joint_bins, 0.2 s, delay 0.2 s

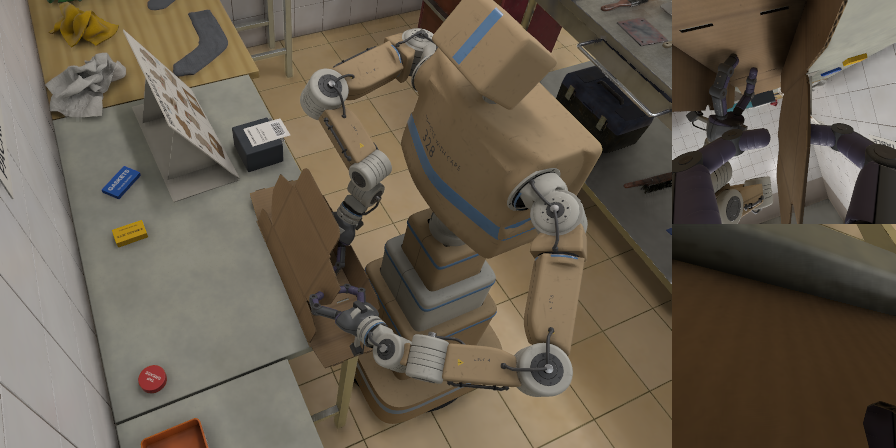R joints 96 -9 -116 103 -69 -39 99, 410 -6 17, 59 15 -79, -24 97 1, 70, tips 0 -44 145, 0 43 145. L joints 57 53 -65 96 -34 27 -51, 444 130 122, 18 -93 -33, 96 10 25, 29, tips 0 26 130, 0 -19 127. Torso joints 481. Base. Camera 728 680 1189, -28 -53 -80, -91 42 5

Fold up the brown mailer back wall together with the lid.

128 128 128 128 128 128 128 139 128 128 128 128 128 128 119 134 125 137 138 123 106 62 128 127 128 128 129 128 128 128 128 128
